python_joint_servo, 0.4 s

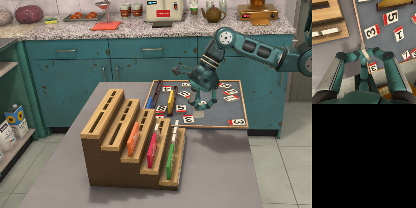R joints -11 -1 113 19 -80 127, 430 71 101, 16 -19 -97, -49 -87 9, 7, tips 0 -9 151, 14 8 153, -8 5 151. Torso joints 833. Base. Camera 179 1066 644, 34 -82 -46, -93 -35 -6
arm.servo_j([-0.189, -0.020, 1.972, 0.337, -1.400, 2.211])
arm.gripper.move(0.007)
arm.move_thumb(0.000, -0.009, 0.151)
arm.move_index(0.014, 0.008, 0.153)
arm.move_middle(-0.008, 0.005, 0.151)
torso.move(0.833)
base.move(0.000, 0.000, 0.000)

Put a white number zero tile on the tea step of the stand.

arm.servo_j([-0.368, -0.057, 1.975, 0.165, -1.443, 1.612])
arm.gripper.move(0.000)
arm.move_thumb(0.001, -0.004, 0.148)
arm.move_index(0.001, -0.001, 0.145)
arm.move_middle(-0.002, 0.005, 0.149)
